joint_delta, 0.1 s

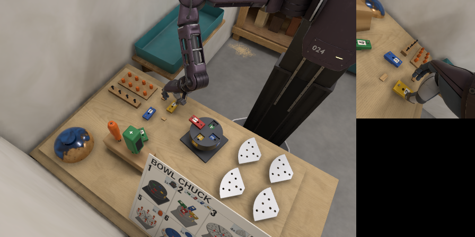R joints 89 66 -135 108 48 -78 151, 368 -413 77, 0 0 -100, -1 -100 0, 40, tips 13 13 105, 20 66 105, 5 66 106, -8 34 56, -18 32 50. Torso joints 803. Base. Camera 820 -94 854, -43 -27 -86, -56 83 2

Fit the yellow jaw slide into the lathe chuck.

R500501500500499501499500t499500500m500500500r500500500l500500500
